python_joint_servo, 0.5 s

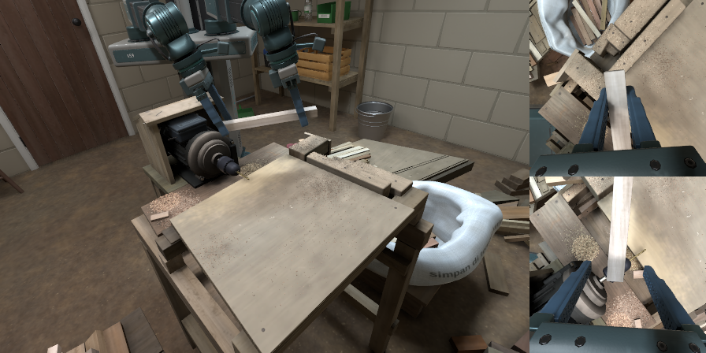R joints -29 188 194 19 -81 -68, 729 295 884, -3 35 -94, 100 9 1, 76. L joints 21 134 170 -15 -85 -105, 708 485 879, -1 28 -96, 100 9 1, 23. Torso joints 620. Camera 1367 460 1164, -82 -10 -57, -7 99 -8
right.servo_j([-0.508, 0.188, 0.194, 0.326, -1.422, -1.181])
right.gripper.move(0.076)
left.servo_j([0.360, 0.134, 0.170, -0.270, -1.484, -1.832])
left.gripper.move(0.023)
torso.move(0.620)

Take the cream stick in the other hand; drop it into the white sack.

right.servo_j([-0.431, 0.187, 0.193, 0.290, -1.465, -1.249])
left.servo_j([0.483, 0.137, 0.171, -0.276, -1.443, -1.928])
left.gripper.move(0.000)
